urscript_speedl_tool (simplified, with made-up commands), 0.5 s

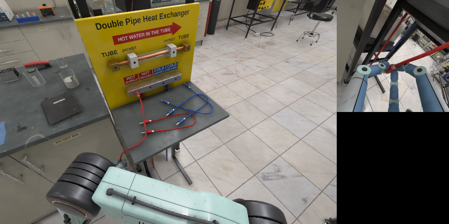R -223 702 324, 37 21 90, 93 -12 -36, 12, tips 0 -17 147, 11 9 145, -8 9 143. Base. Head -31 46. Camera 1462, 0 72 69, 100 0 0

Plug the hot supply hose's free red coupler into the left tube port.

speedl(in_tool([0.096, 0.004, -0.033, -0.38, -0.29, 0.51]), a=5)
rq_move(255)
set_thumb([0.000, 0.000, 0.000])
set_index([0.000, 0.000, 0.000])
set_middle([0.000, 0.000, 0.000])
set_base([0.000, 0.000, 0.000])
set_head([0.00, 0.00])
